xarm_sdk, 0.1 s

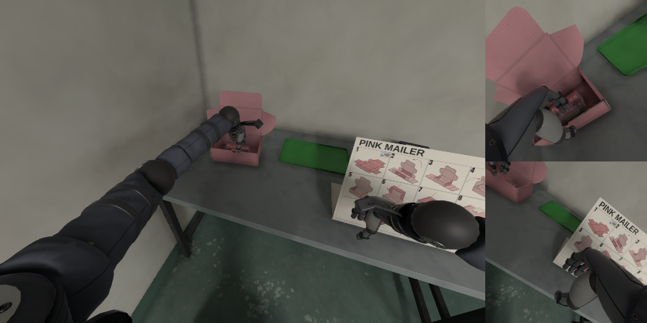R 482 -191 143, 0 10 -100, 100 0 0, 46, tips 14 16 124, 21 77 125, 3 78 125, -12 78 122, -27 80 109. L 768 244 111, 0 0 -100, -99 -12 0, 32, tips 15 -23 125, 24 -71 125, 6 -70 126, -10 -40 67, -22 -39 60. Base. Head 18 41. Camera 131 26 600, 72 23 -65, 31 -95 0
right.set_servo_cartesian([481.7, -191.4, 142.5, 179.8, -5.7, 90.2])
right.set_gripper_position(411)
right.move_thumb(14.4, 16.0, 124.2)
right.move_index(21.2, 77.4, 125.4)
right.move_middle(3.5, 77.6, 125.0)
right.move_ring(-12.2, 78.0, 121.9)
right.move_little(-27.3, 80.3, 109.4)
left.set_servo_cartesian([768.2, 243.8, 110.9, 180.0, 0.0, -83.1])
left.set_gripper_position(287)
left.move_thumb(15.1, -23.1, 124.7)
left.move_index(23.5, -70.6, 125.1)
left.move_middle(6.4, -70.4, 125.6)
left.move_ring(-9.8, -40.1, 66.6)
left.move_little(-21.7, -38.8, 60.0)
base.move(0.0, 0.0, 0.0)
head.move(17.9, 40.7)

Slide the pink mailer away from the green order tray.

right.move_thumb(14.6, 15.8, 124.2)
right.move_index(21.3, 76.9, 125.4)
right.move_middle(3.5, 76.8, 125.0)
right.move_ring(-12.2, 78.4, 122.0)
right.move_little(-27.3, 80.9, 109.4)
left.set_servo_cartesian([768.2, 243.9, 110.9, 180.0, 0.0, -83.1])
left.move_thumb(15.2, -22.8, 124.8)
left.move_index(23.5, -70.2, 126.0)
left.move_ring(-9.9, -40.1, 66.7)
left.move_little(-21.5, -38.8, 60.1)
head.move(17.5, 40.6)
